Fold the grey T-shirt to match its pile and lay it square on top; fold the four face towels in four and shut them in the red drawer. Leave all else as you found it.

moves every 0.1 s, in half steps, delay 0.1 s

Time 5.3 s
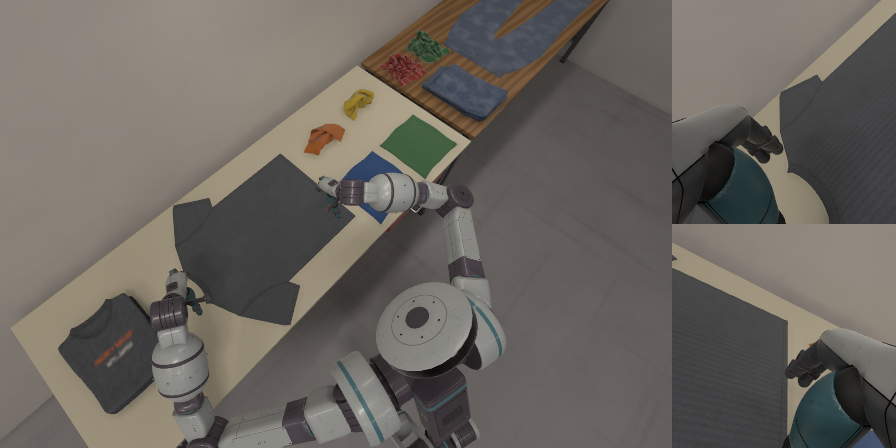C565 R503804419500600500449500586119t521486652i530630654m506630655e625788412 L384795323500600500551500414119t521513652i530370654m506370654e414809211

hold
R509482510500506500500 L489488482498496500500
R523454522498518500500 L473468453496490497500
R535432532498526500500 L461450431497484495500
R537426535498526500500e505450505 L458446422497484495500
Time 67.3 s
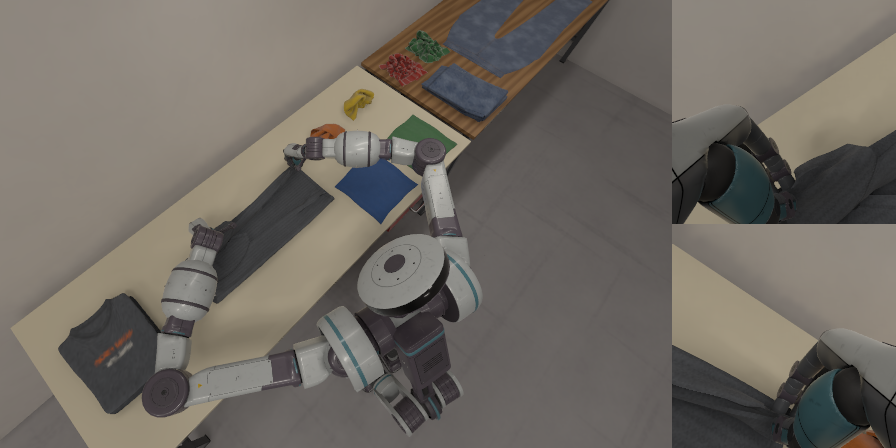C565 R464833481498600502427497569001t523550651i530571653m506572653e599768448 L386814382498600502573503432000t522450651i530430654m506432653e397760247

R503508496 L517536483
R503508496 L515536482
R503506496 L517536483
R503506496 L515534484
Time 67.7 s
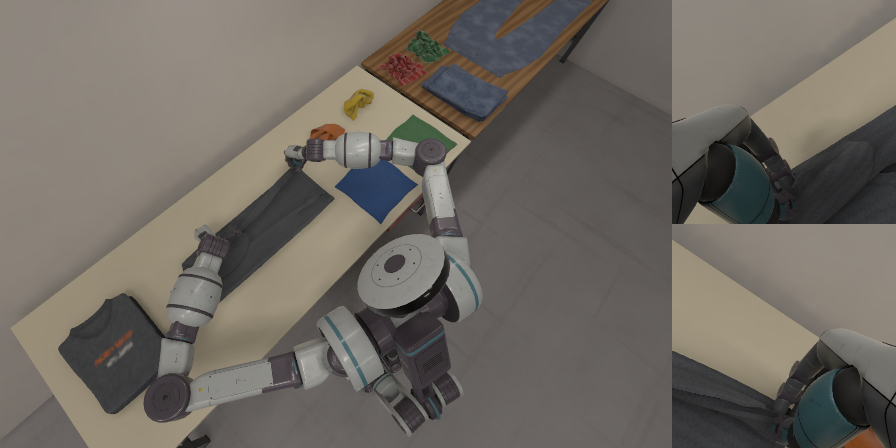C565 R465834480498600502428497569001t523550651i530571653m506572653e600768448 L389821378497600502573503432000t522450651i530430654m506432653e398763244

R503506496 L517536485
R505508497 L517536485
R504508499 L517536485
R502508498 L514534486
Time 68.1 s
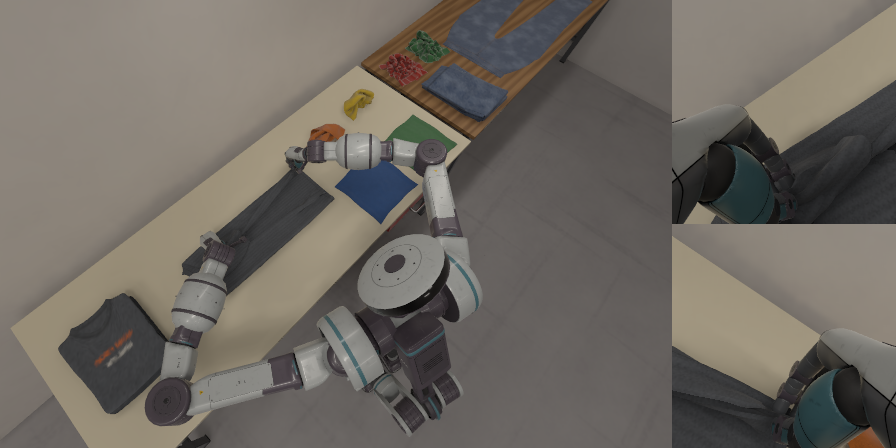C565 R465836479498600502427497569001t523550651i530571653m506572653e601769448 L393829375497600502573503432000t522450651i530430654m506432653e398765241

L510522491
R500502498
Re500492500
hold
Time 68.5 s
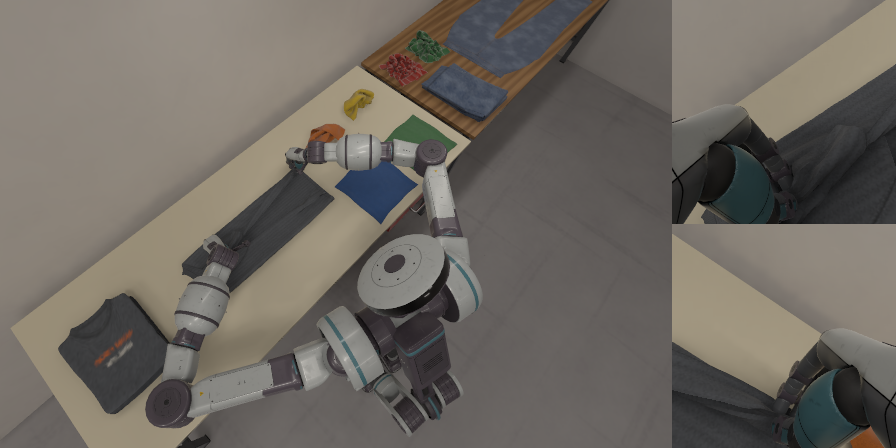C565 R466837479498600502427497569001t523550651i530571653m506572653e601770448 L394832374498600502573503432000t522450651i530430654m506432653e399766240

hold
hold
hold
R500498502 L492482509
L485464516
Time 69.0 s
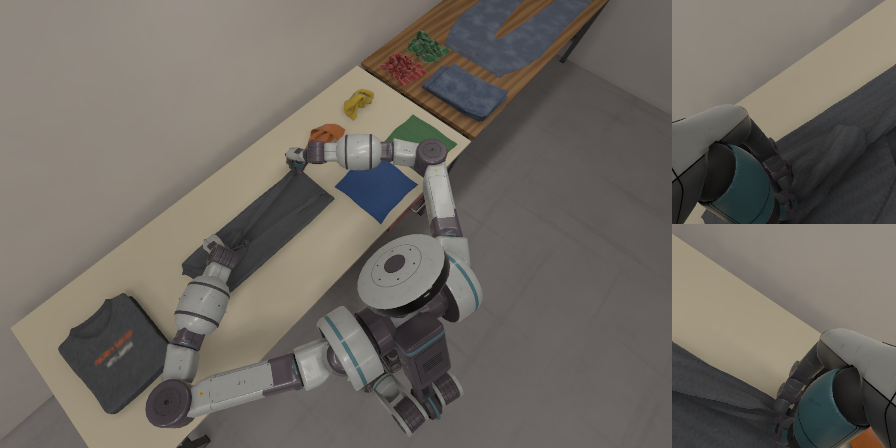C565 R466836479498600502427497569001t523550651i530571653m506572653e601769448 L394832374498600502573503432000t522450651i530430654m506432653e399766240

R498496502 L480454523
R498496502 L478458523
R497496504 L478460525
R497496504 L476460524e494490521
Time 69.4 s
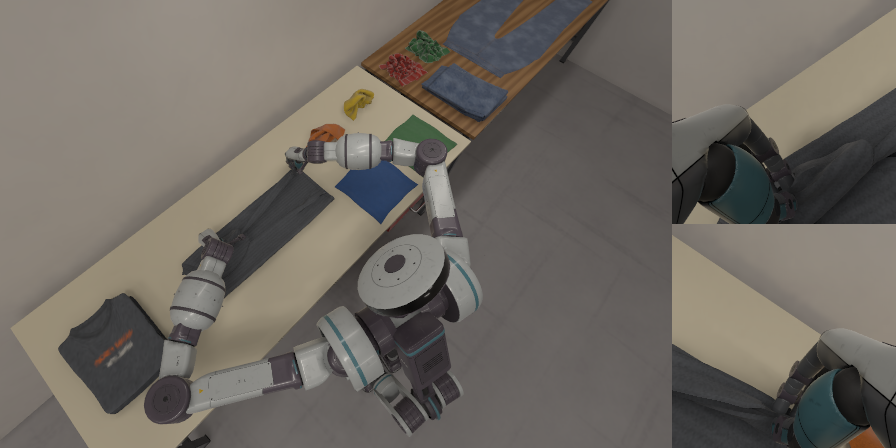C565 R465836479498600502427497569001t523550651i530571653m506572653e600768448 L391824378498600502573503431000t522450651i530430654m506432653e398764243

R497496504 L475462528e494492523
R497494504 L473466530e494494525
R495494503 L470470532e495488530
R495496503 L470472532
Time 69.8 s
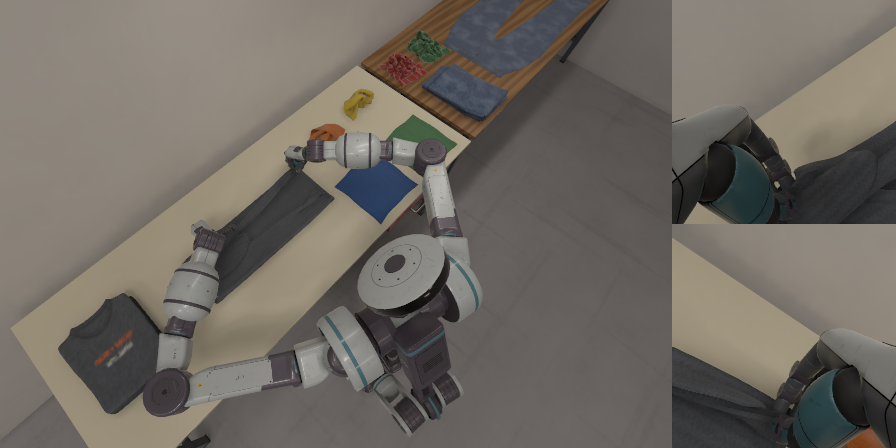C565 R465835480498600502428497569001t523550651i530571653m506572653e600768448 L386817383498600502573503431000t522450651i530430654m506432653e397762248

R495496503 L468472533
R495494505 L468474533
R495492505 L466476535
R495494507 L466480535
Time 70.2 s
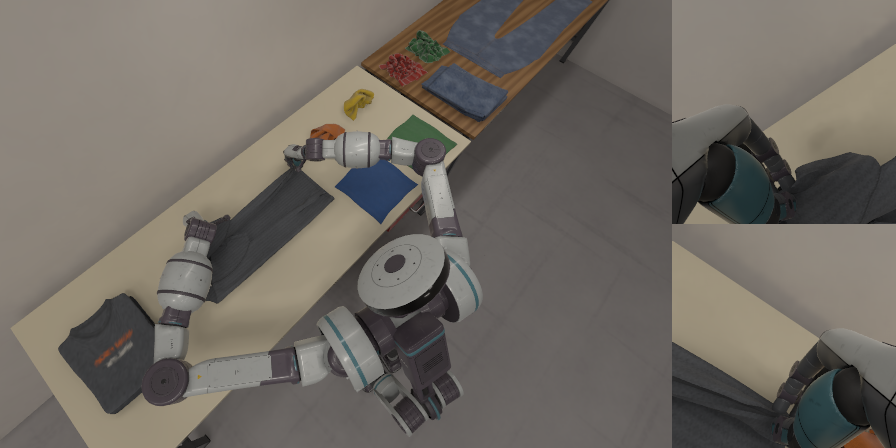C565 R464834481498600502427497569001t523550651i530571653m506572653e599768448 L379811390498600502573503431000t522450651i530430654m506432653e396759254

R493494507 L464484535
R493496507 L465486537e496498536
R493498505 L463494536
R493500505 L465504537
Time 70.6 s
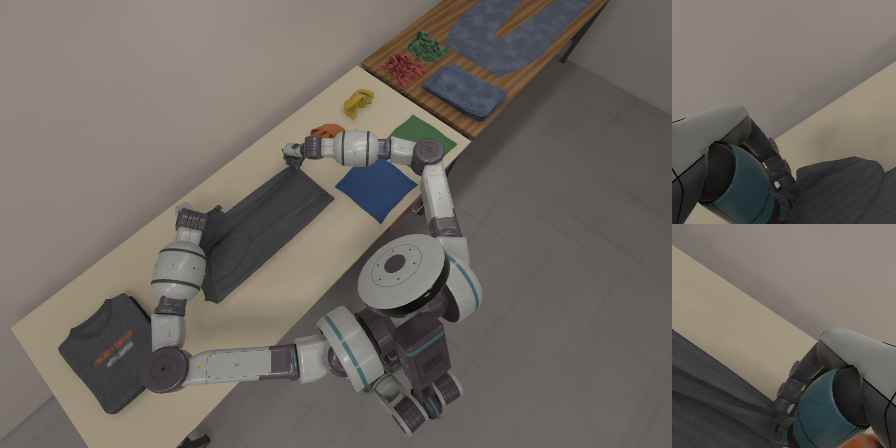C565 R462833482498600502428497569001t523550651i530571653m506572653e597767448 L372807397498600502573503431000t522450651i530430654m506432653e395756262

R495500505 L466516535
R495500505 L468526531
R495502503 L471532528502500502500
R496502501 L476528522
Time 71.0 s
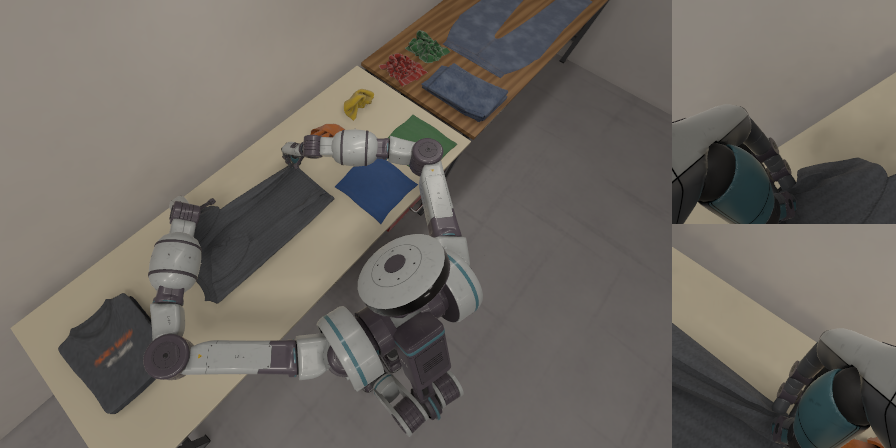C565 R461833483498600502427497569001t523550651i530571653m506572653e596767448 L365810404498600502573502431000t522450651i530430654m506432653e395756269

R500500500 L495508503
R504498499 L517486481
R507494495 L532470469
R507494493 L534470465
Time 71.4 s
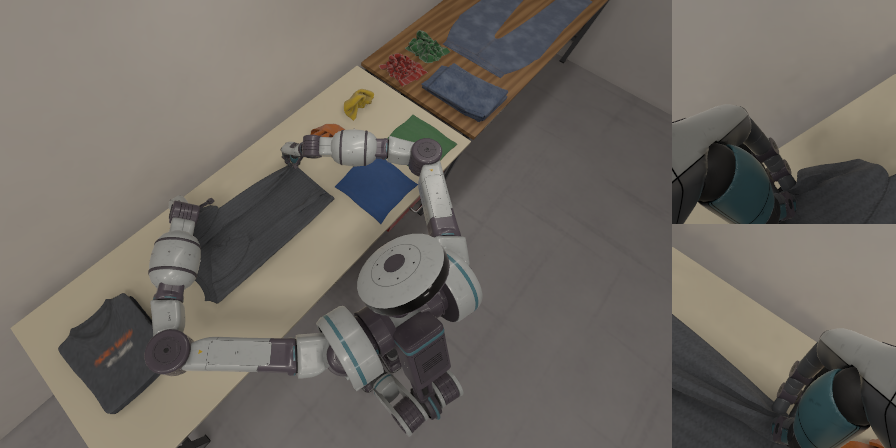C565 R461833484498600502427497569001t523550651i530571653m506572653e596768448 L364812406497600502573503431000t522450651i530430654m506432653e395756270

R505496495 L534476465e502500462
R505500497 L532486465e502506464
R505500495 L534494465e502510464
R505500495 L535500463
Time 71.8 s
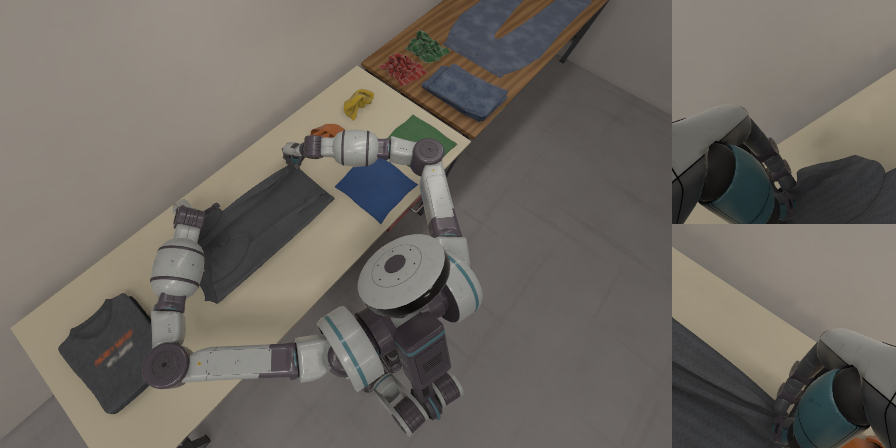C565 R462832482498600502428497569001t523550651i530571653m506572653e597768448 L371808398497600503573504431000t522450651i530430654m506432653e395756262

R505502493 L537508464
R507504495 L535516463
R507504495 L534520465
R507504497 L532524467
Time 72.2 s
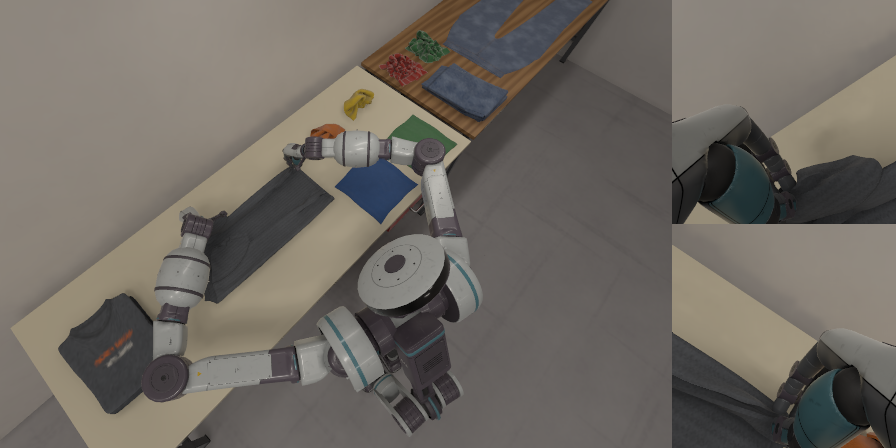C565 R463832481498600502427497569001t523550651i530571653m506572653e599768448 L378809391497600503573504431000t522450651i530430654m506432653e396758255

R505506495 L534526467
R505506495 L532530467
R505506495 L531532471
R505506495 L527534472
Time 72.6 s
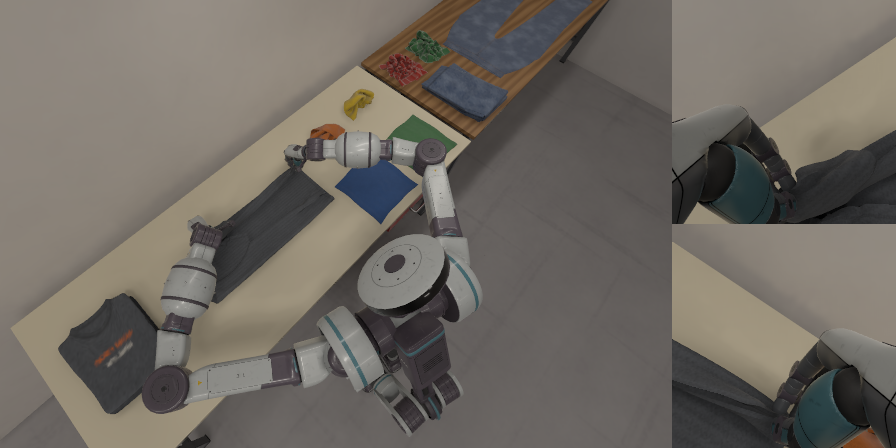C565 R464833480498600502427497569001t523550651i530571653m506572653e600768448 L385814384497600503573504432000t522450651i530430654m506432653e397760248

R505508495e508496499 L527538474
R505508497 L522540475
R505506497 L522542479e501518482
R505508497 L519546481498500498500
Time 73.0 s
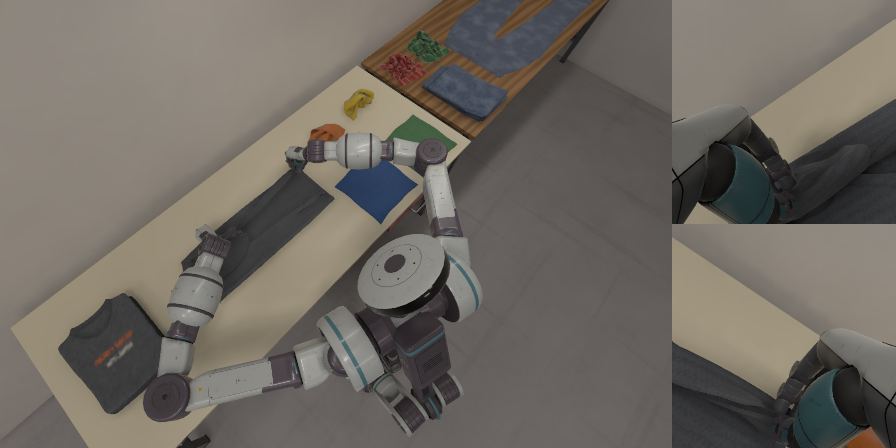C565 R465835479498600502428497569001t523550651i530571653m506572653e601768448 L390821379497600503573504432000t522450651i530430654m506432653e398763243

R503508496 L517550481
R502504498 L515544484
L510528489
L505510497
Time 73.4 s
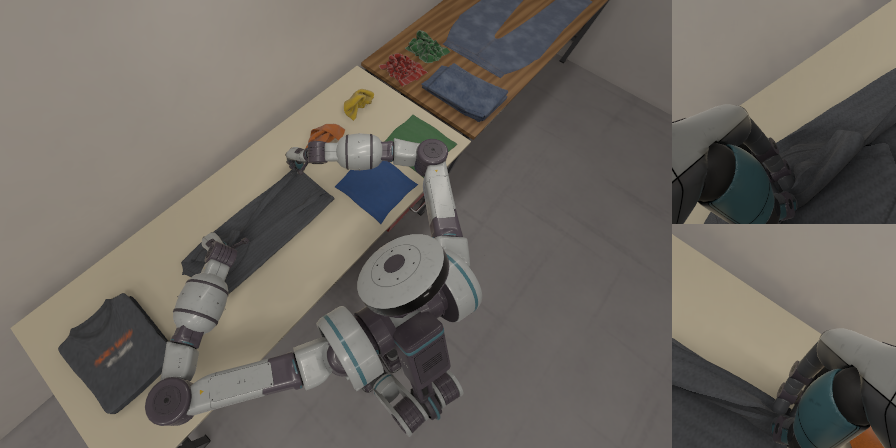C565 R466836479498600502427497569001t523550651i530571653m506572653e602769448 L394831375498600502573503432000t522450651i530430654m506432653e398766241

R500502500
R500502500
hold
hold
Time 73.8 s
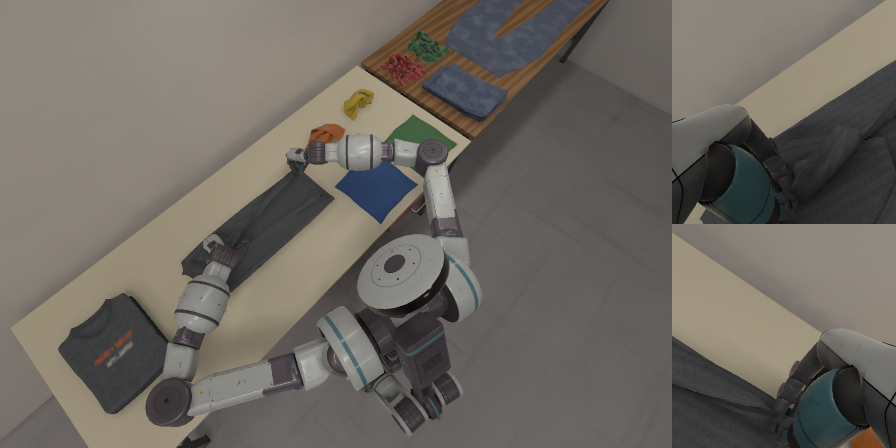C565 R466837478498600502427497569001t523550651i530571653m506572653e602769448 L394832374498600502573503432000t522450651i530430654m506432653e398766240

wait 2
L505502497
L510502491
R502500498 L514502490
L514500490
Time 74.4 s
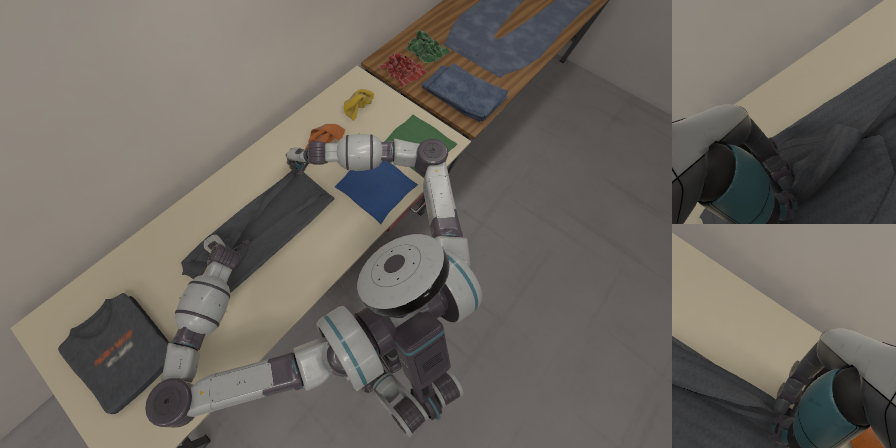C565 R466837478498600502427497569001t523550651i530571653m506572653e602769448 L395833374498600502573503432000t522450651i530430654m506432653e398766240

L512500490
R502500500m500499500 L512502490
R502500498t499500500i500499499m500501500 L510502491t500498499i500503499m500498500
R505500497t499494502i500502501m500503501 L507500495t499503501i500499500m500496501
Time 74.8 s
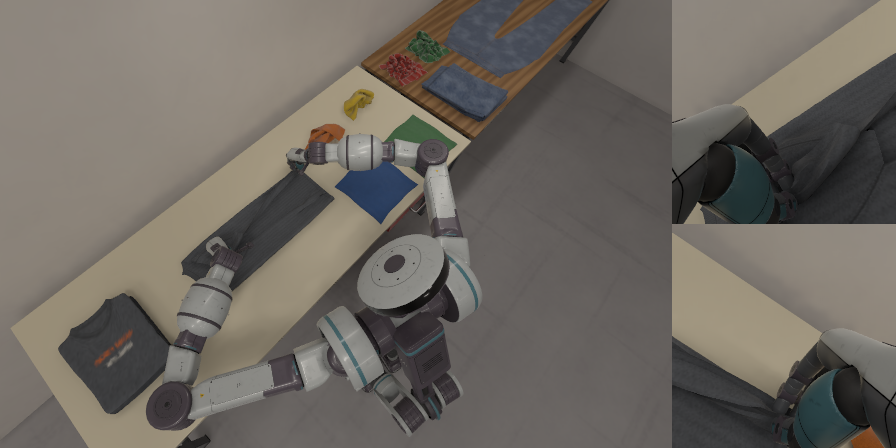C565 R467836478498600502427497569001t523550651i530571653m506571653e602769448 L398833372498600502573503431000t522450651i530430654m506432653e399767238

R505500495t499487502i500508501m500507501 L505500497t499510502i500493501m500492502
R505500495t499491502i500505501m500504501 L505500497t499508502i500496501m500496502
R505500495t499492501i500506501m500505501 L505500495t500508501i500494501m500495501
R505500495t500497501i500502501m500502501 Lt500502500i500499500m500499500
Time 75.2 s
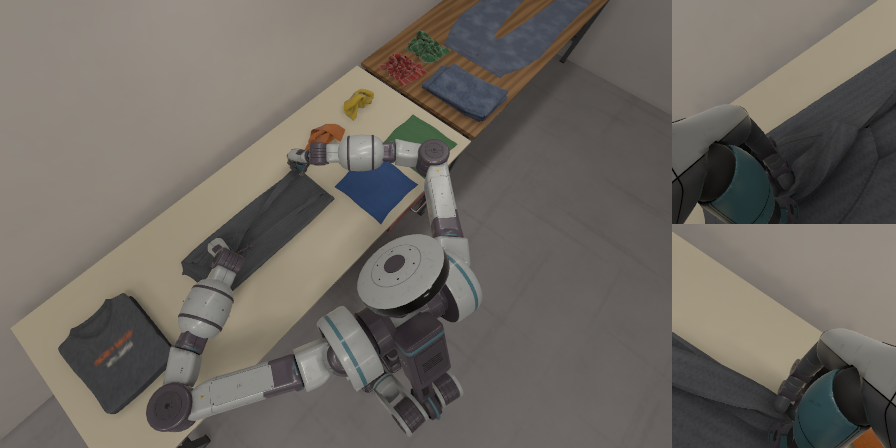C565 R468836477498600502428497569016t522540653i530576654m506577654e603769448 L399833371498600502573503432012t521458653i530425655m506425655e399767237

R505500495t500495500i500505500m500505500 L505500497t500504500i500496500m500496500
R505500495t500499500i500501500m500501500 L505500497t500501500i500500499m500499500
R505500497t500496500i500504500m500503500e506492499 L505502495t500504500i500496500m500497500
R505500495t500499500i500501500m500501500 L505500495t500501500i500499500m500499500
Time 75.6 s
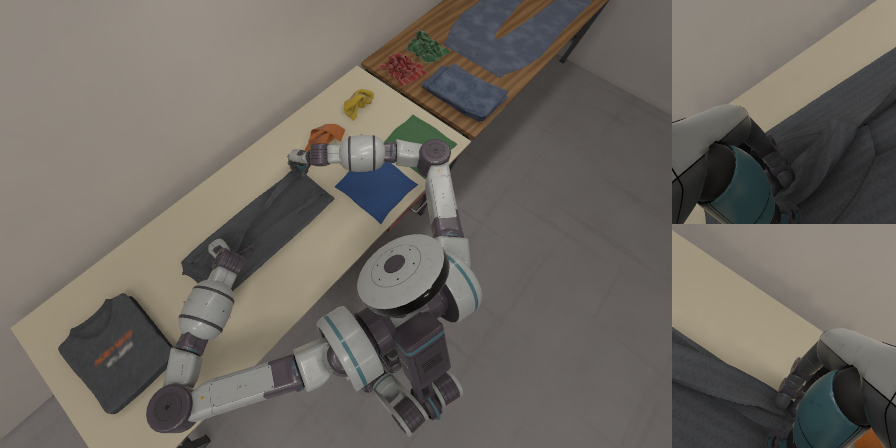C565 R469836476498600502427497569024t521536653i530580655m506581654e604769448 L400833370498600502573503432019t521462653i530422655m506422655e399767236

R505498495t500495500i500505500m500504500 L505500495t500504500i500496500m500496500
R505502495t500499500i500501500m500501500 Lt500501500i500499500m500499500
R505500497t500496500i500504500m500504500 L503502496t500504500i500496500m500496500
R505500495t500499500i500501500m500501500 L505500497t500501500i500499500m500499500
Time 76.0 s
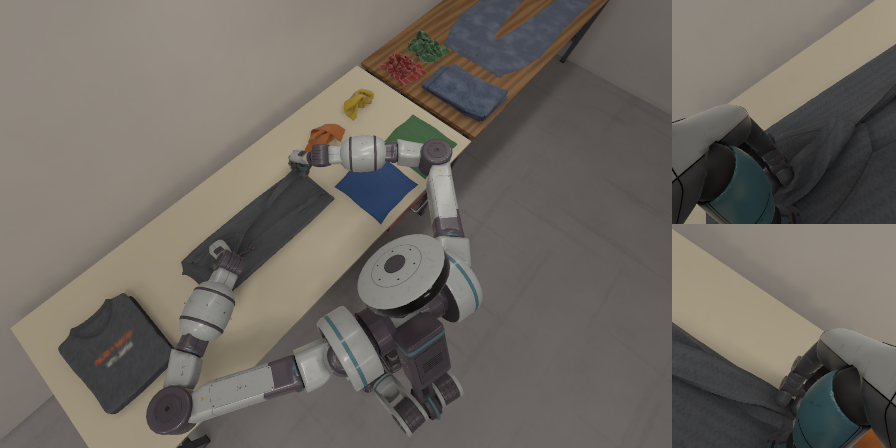C565 R470836475498600502427497569031t521532653i530584655m506584655e605768448 L401833369498600502573503431025t521465653i530419654m506419655e400767236

R505500495t500496500i500504500m500504500 L505500495t500505500i500496500m500496500
R505500495t500493500i500506500m500506500 L505500495t500506500i500494500m500494500
R510502491 L510502489498500498500
R516506487 L517504485495500495500
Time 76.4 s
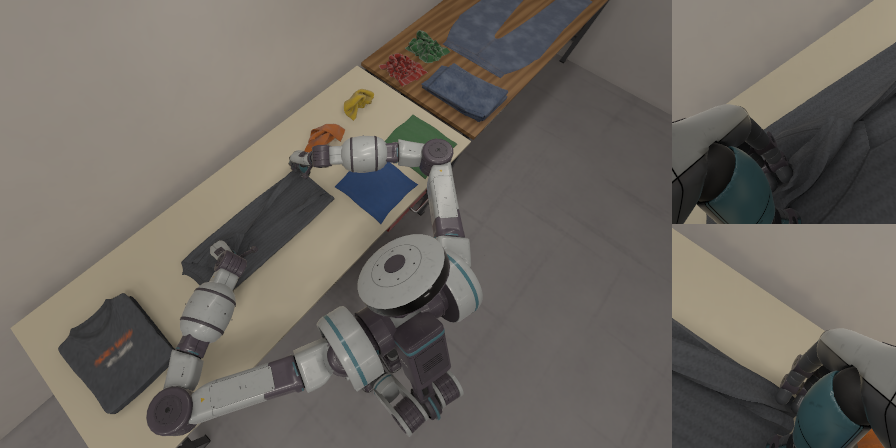C565 R471836474498600502427497569039t521529653i530588655m506588655e606768448 L402833368498600502573503432034t521469653i530415654m506415655e400767235

R519508483 L521504483493500493500
R519506483 L521504483493500493500
R517504483 L519502481493500493500
R519502483 L519502481493500493500
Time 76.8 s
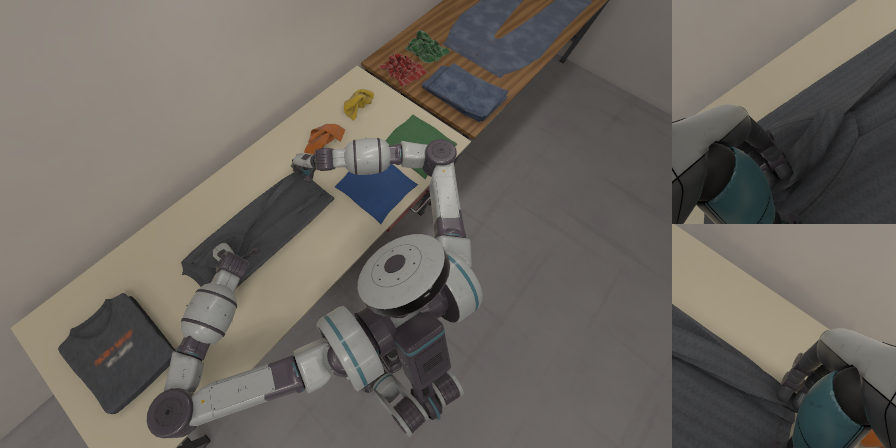C565 R474837471498600502428497569046t521525653i530591655m506591655e610769448 L406834365502600498573498432040t521472653i530412654m506412655e400767234

R519502481e518494499 L519500481495500493500
R519500481500500500500 L519500481495500495500
R519500481 L519500481495500495500
R519500483 L519500481495500495500
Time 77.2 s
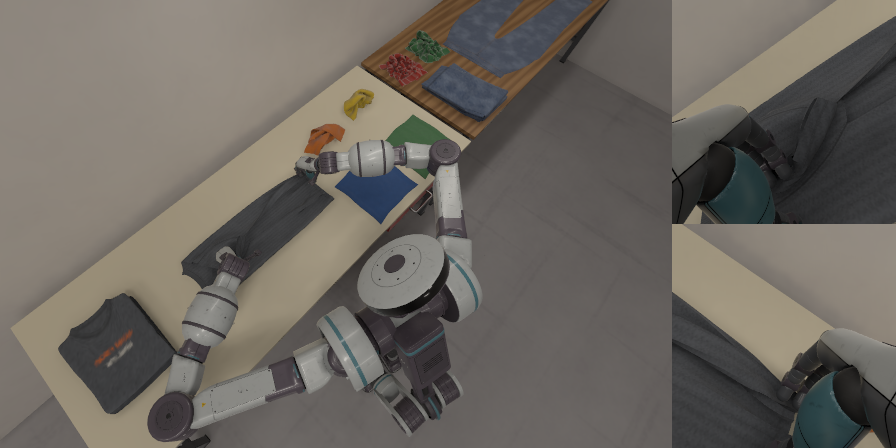C565 R478838467497600502427496569046t521525653i530591655m506591655e614769448 L410834360506600495573492432040t521472653i530412654m506412655e401767232

R519502483 L521500481
R519502483 L521500481497500495500
R519502481 L519500481495500495500
R519502481 L519500481495500495500
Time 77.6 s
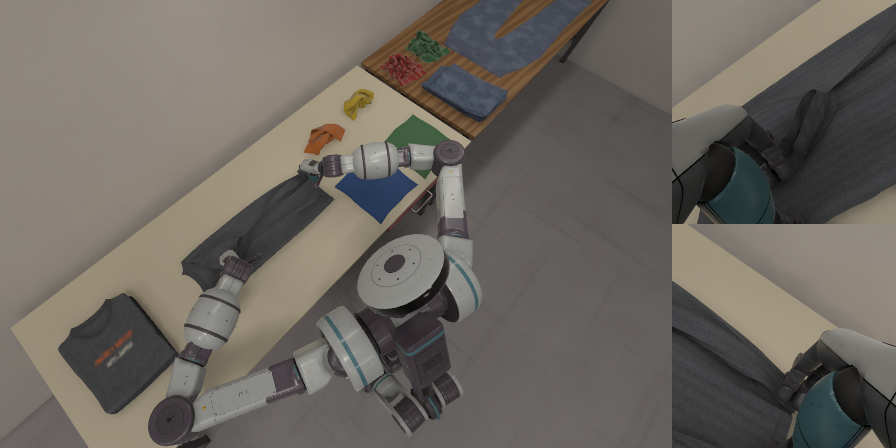C565 R482838464497600502427496569046t521525653i530591655m506591655e618769447 L414834356509599492572488432040t521472653i530412654m506412655e402768229

R519500481e519494497 L521498481495500495500
R521500481e517492497 L519498481495500495500
R522500479 L519498483495500495500
R521500481 L517498485493500493500
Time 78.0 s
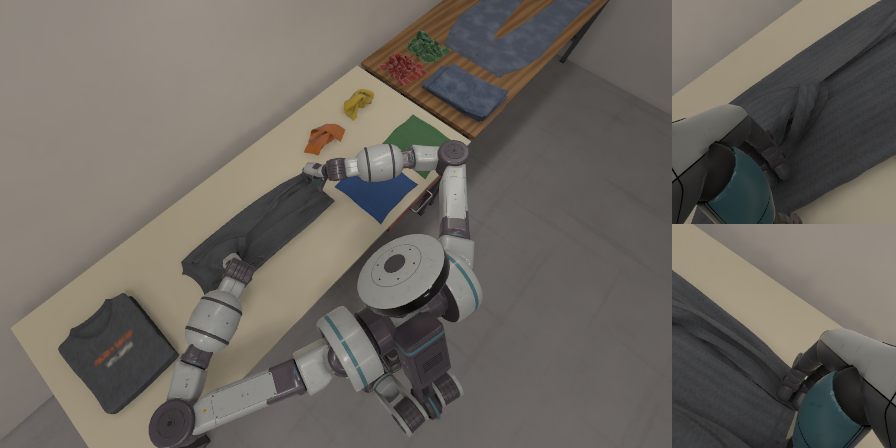C565 R486838460497600502427496569046t521525653i530591655m506591655e622769447 L418834352512599489572484432040t521472653i530412654m506412655e403768228

R517494483 L514492488493500493500
R514486486 L512484490495500493500
R512478488 L509478493497500495500
R510474491 L505474495496500497500
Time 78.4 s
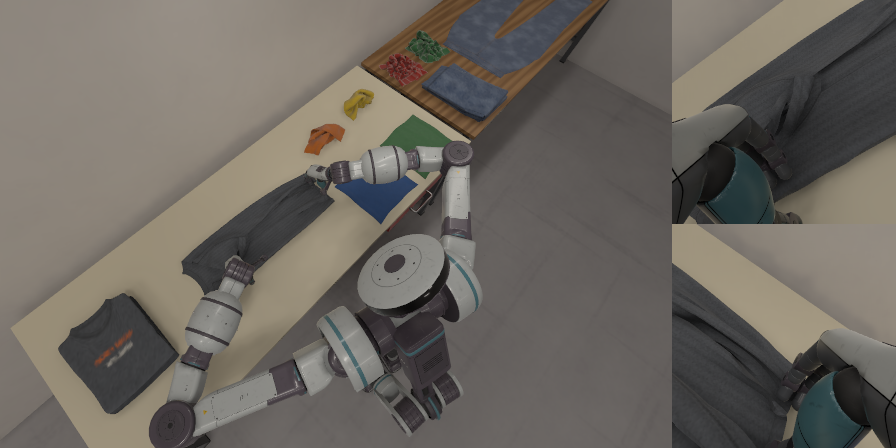C565 R490837456497600502427496569046t521525653i530591655m506591655e626768446 L422832349516597485571478433040t521472653i530412654m506412655e403768227

R507472493 L505474497496500497500
R505474495 L502474498496500497500
R503484496 L500484498
R500494498 L500494500
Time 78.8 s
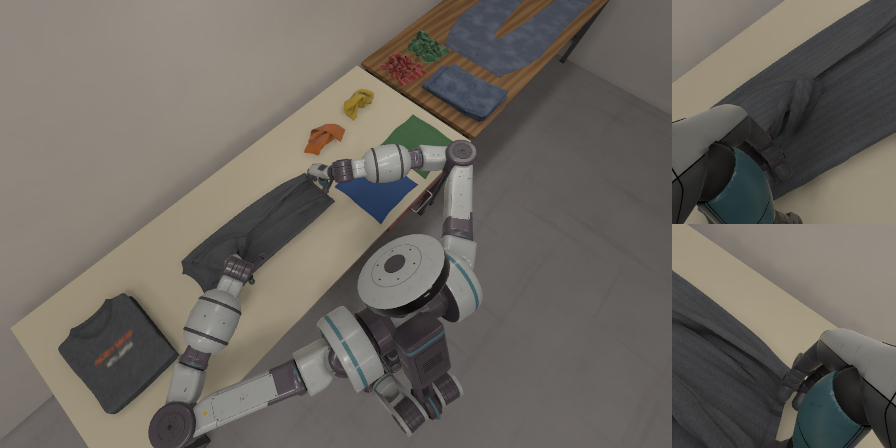C565 R491831455497600502428496569046t521525653i530591655m506591655e628766445 L423827348518597483571475434040t521472653i530412654m506412655e403767227

R500500500
hold
Re498492500
R498500502 L500496500500502500500e500506500
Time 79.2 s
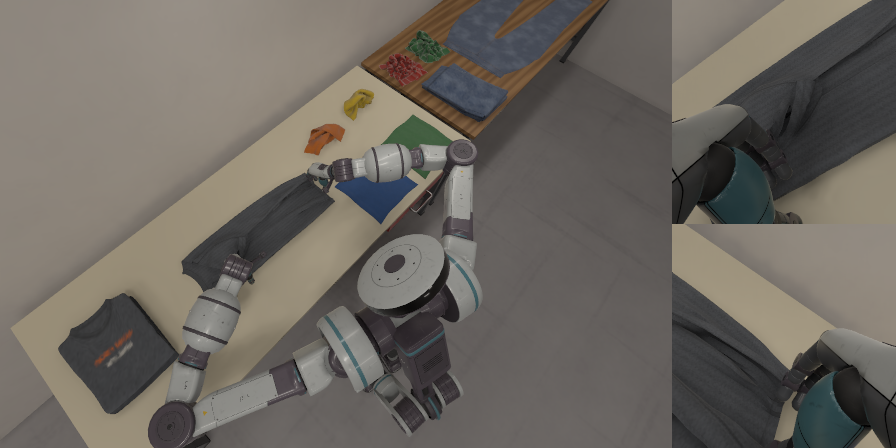C565 R492830455497600502428497569046t521525653i530591655m506591655e628766445 L423826348519597482571474434040t521472653i530412654m506412655e403766227

R485494508497500495500 L495480503500504500500
R469490515491500490500 L491462507502506500500
R458482521488500488500e442474507 L488448510504508503500
R458488521486500486500e436476506 L488450510504510503500e500492502
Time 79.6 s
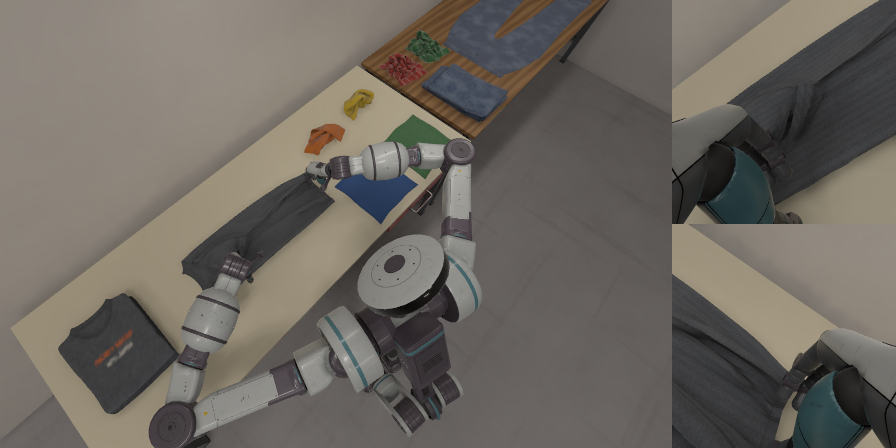C565 R489829456500600500427500569046t521524653i530591655m506591655e624765446 L422822349518597482569475432040t521472653i530412654m506412655e403767228

R458490523486500486500e432480505 L490448511503510505500e497498504
R462500522485500483500 L492456509504510503500t501502500i500499500m500499500
R464498520488500488500 L490456511504510503500t501504500i500497500m500497500
R471504515493500493500 L493466507504508503500t500501500i500499500m500499500
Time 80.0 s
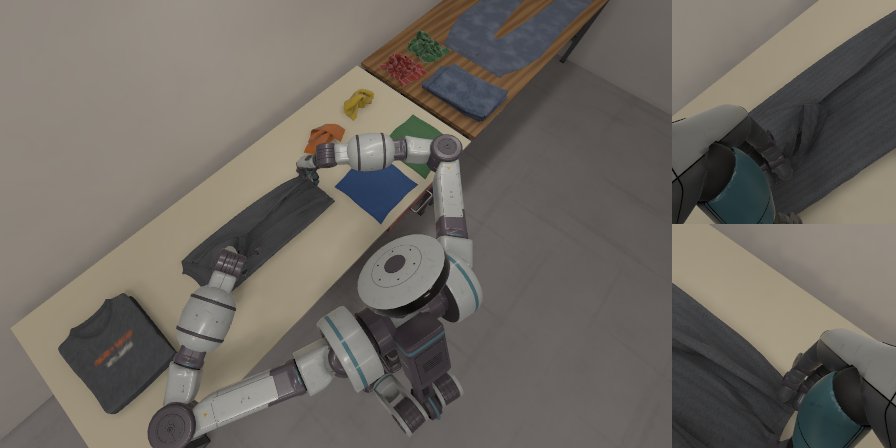C565 R481828460511599489428516568046t521524653i530591655m506591655e610761447 L420812351514598484565479427040t521472653i530412654m506411655e403765228

R477510514497500495500 L495472505502506502500t500504500i500497500m500497500
R482516513497500495500 L495474505502506502500t500501500i500499500m500499500
R484524513495500495500 L495478505502506502500t500505500i500495500m500495500
R486526510495500495500 L495484503504506501500t500507500i500493500m500493500
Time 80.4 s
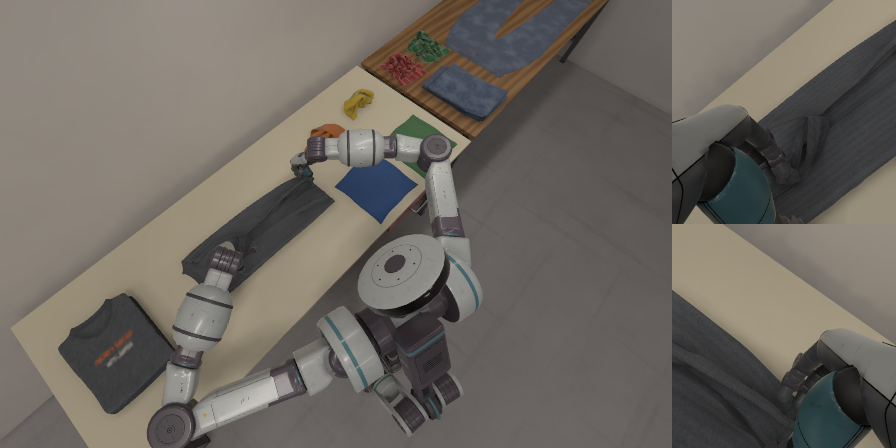C565 R476829463516597485429522567046t521524653i530591655m506591655e601762448 L418805352511598485561481423047t521476653i530409655m506408655e402764228

R491516507 L498492502502504500500
L498496500
hold
hold
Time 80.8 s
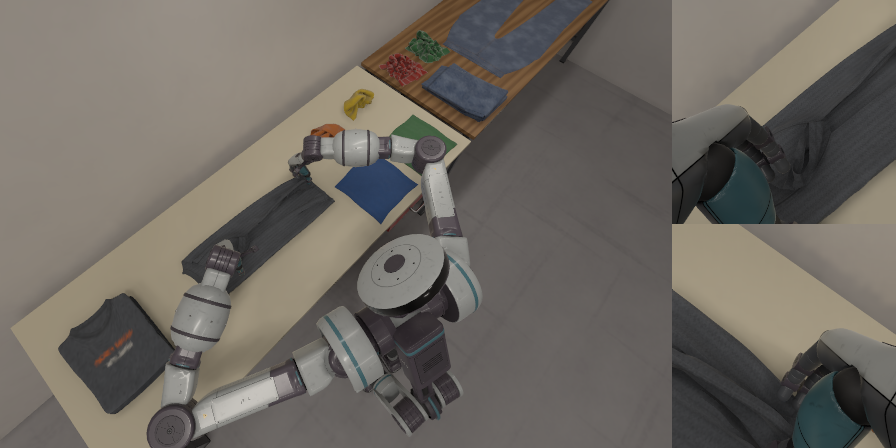C565 R474833465519597482430526567046t521524653i530591655m506591655e598764448 L418803353510598486559482421060t521482653i530402655m506402655e403764228

R500508500
R500514500e498498500
R500518500
R500512500
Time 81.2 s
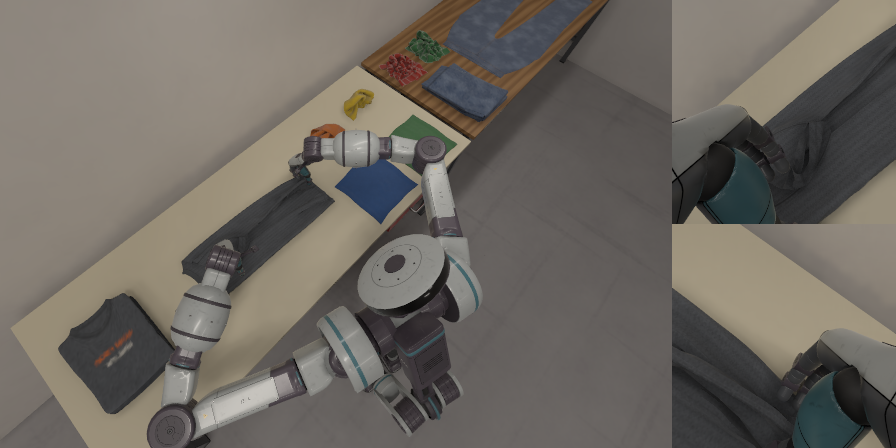C565 R474834465518597482430526567046t521524653i530591655m506591655e598764448 L418803353510598486559482421060t521482653i530402655m506402655e403764228

R500514500
R500512500
R500510500
hold
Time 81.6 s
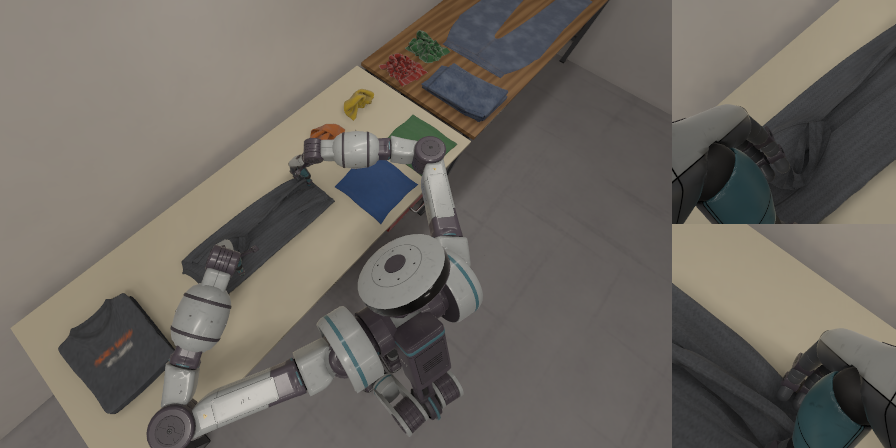C565 R474837465518597482430525567046t521524653i530591655m506591655e598765448 L418803353510598486559482421060t521482653i530402655m506402655e403763228

hold
R500504500
R500508500
hold
Ri499501500
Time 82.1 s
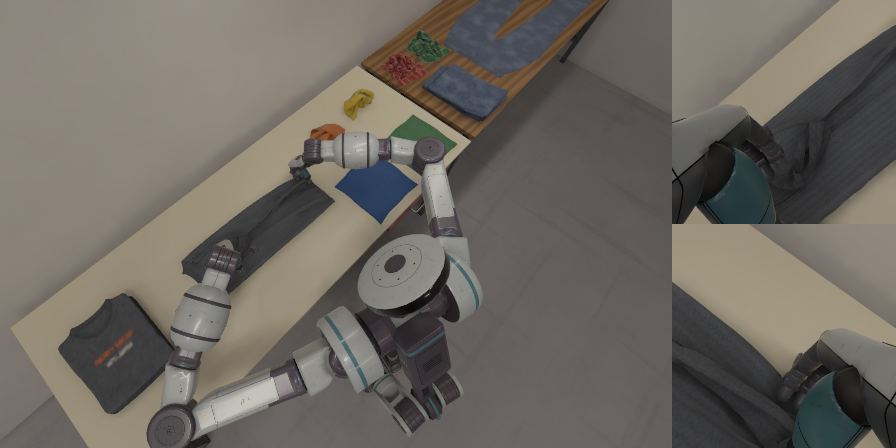C565 R474837465518597483430525567045t521524653i530590655m506591654e598765448 L418803353510598486559482421060t521482653i530402655m506402655e403763228

Rm500501500
R500506500498500498500
Rm501502500
Ri500502500
hold
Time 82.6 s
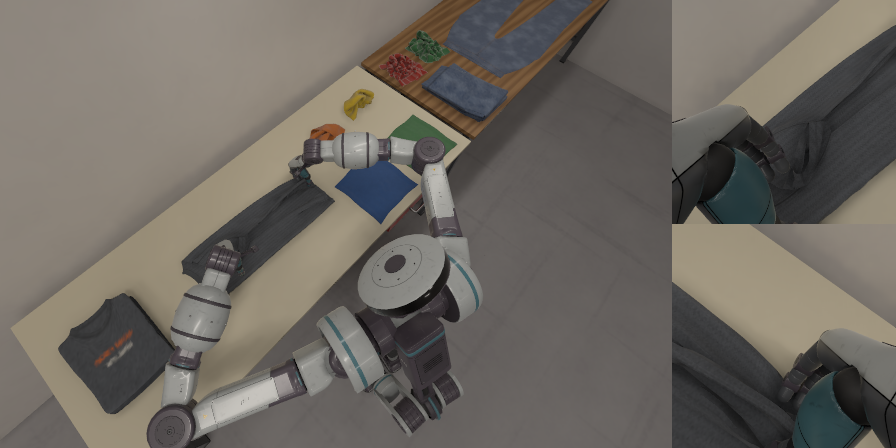C565 R474838465518597482430525567046t521524653i529590654m506591654e598765448 L418803353510598486559482421060t521482653i530402655m506402655e403763228

R497506504m500501501
R492506509
R489504514
R489504514i501503501
R489504514m499502501
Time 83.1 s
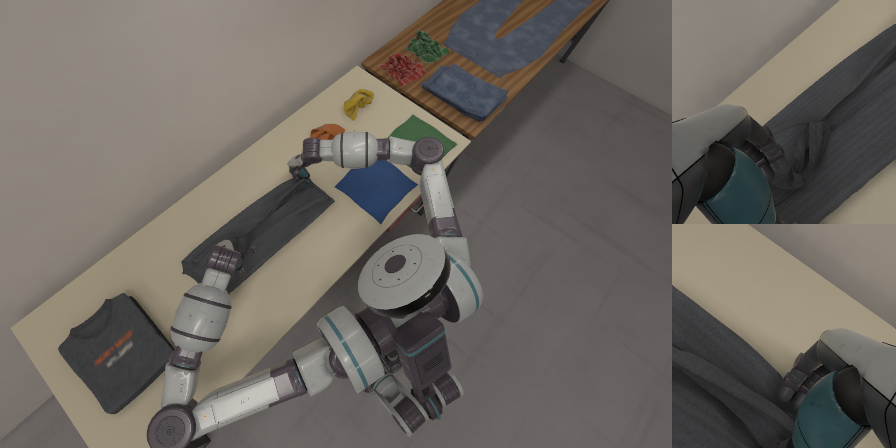C565 R473838466518597482430526567045t521524653i529590654m506590654e596766448 L418803353510598486559482421060t521482653i530402655m506402655e403763228

R489504514m499503501
R489504514
R489504514i500503501
R489504516i500504501
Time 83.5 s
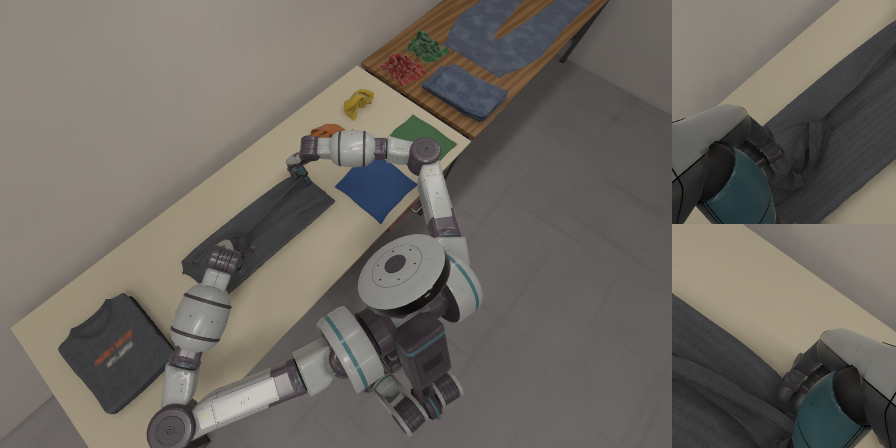C565 R471838469519597482430526567046t521524653i530590655m506591655e594766447 L418803353510598486559482421060t521482653i530402655m506402655e403763228

R487504514
R487504514
R489506514i500504500e488494498
R489506514e488496498
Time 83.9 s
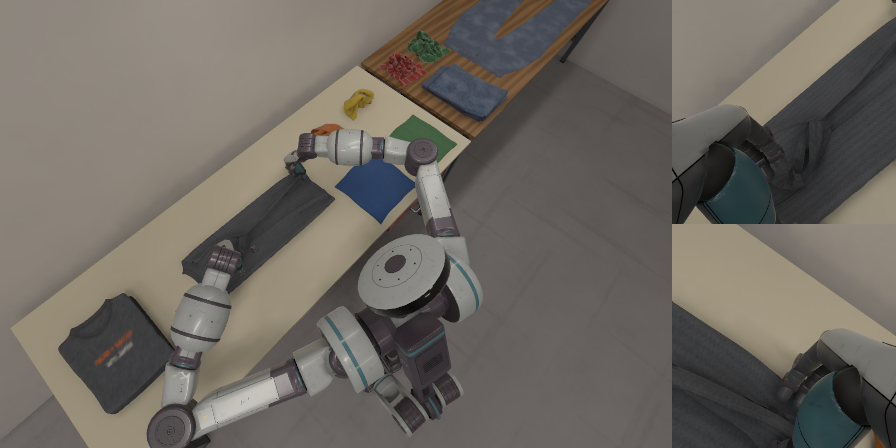C565 R468837471519597482430526567046t521524653i530591655m506592655e591767447 L418803353510598486559482421060t521482653i530402655m506402655e403763228

R489500514
R494484509
R499462504500498500500t501499500i499505500m500503500
R505446497504496503500i499502500
